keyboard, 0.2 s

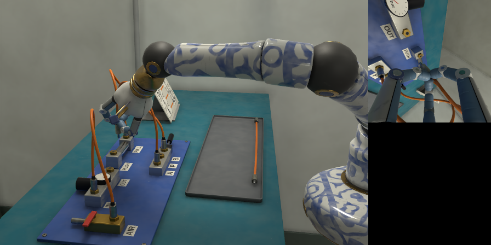R -164 349 972, -46 73 51, -46 -68 57, 2, tips 0 -7 130, 9 3 134, -10 4 134. Base. Camera 497, 0 34 94, 100 0 0

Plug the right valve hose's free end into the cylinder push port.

> a13 f17 w22 e2 x2
